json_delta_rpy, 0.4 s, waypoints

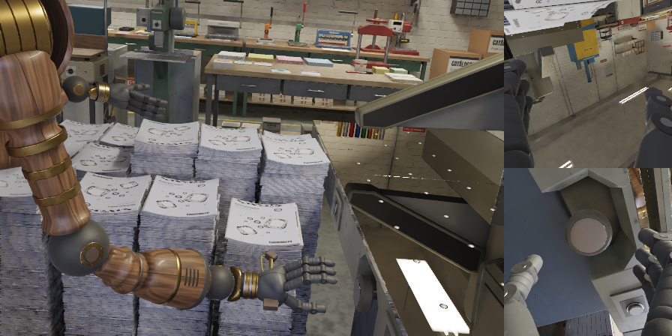R 613 -464 799, 71 -70 0, -23 -23 95, 107, tips 0 -63 145, 23 62 147, 0 62 147, -23 62 147. L 685 303 1068, 97 -22 -14, 25 93 28, 126, tips 0 76 145, 23 -74 147, 0 -74 147, -23 -74 147. Camera -200 -1005 1396, 68 66 -32, 71 -70 8

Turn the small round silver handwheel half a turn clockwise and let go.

{"right": {"position": {"x": -4.3, "y": 4.2, "z": 0.6}, "rotation": {"roll": -0.2, "pitch": -0.1, "yaw": 0.0}, "thumb": {"thumb_x": 0.0, "thumb_y": -0.4, "thumb_z": -0.1}, "index": {"index_x": 0.0, "index_y": 0.4, "index_z": -0.1}, "middle": {"middle_x": 0.0, "middle_y": 0.4, "middle_z": -0.1}, "ring": {"ring_x": 0.0, "ring_y": 0.4, "ring_z": -0.1}}, "left": {"position": {"x": 0.3, "y": -0.3, "z": 0.1}}}
